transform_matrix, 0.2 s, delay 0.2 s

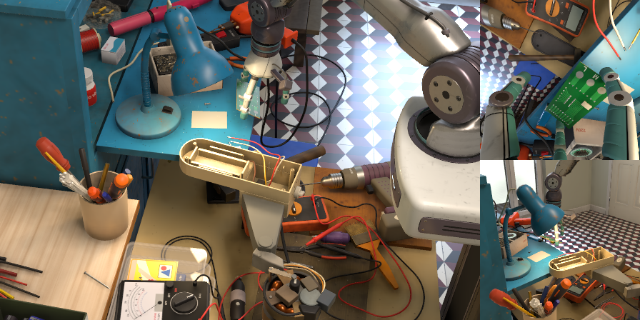R 399 -302 44, 3 -3 -100, 99 12 3, 108, tips 0 -52 126, 56 33 124, -56 32 124. Camera 310 1024 1103, 7 -73 -68, -99 -13 4
matrix: -0.124 0.992 0.033 0.399 0.992 0.125 -0.030 -0.302 -0.034 0.029 -0.999 0.044; gripper: 0.108; thumb: 0.000 -0.052 0.126; index: 0.056 0.033 0.124; middle: -0.056 0.032 0.124

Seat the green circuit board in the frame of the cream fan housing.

matrix: -0.124 0.992 0.031 0.397 0.992 0.125 -0.029 -0.298 -0.032 0.027 -0.999 0.056; gripper: 0.093; thumb: 0.000 -0.053 0.127; index: 0.041 0.023 0.128; middle: -0.040 0.023 0.128
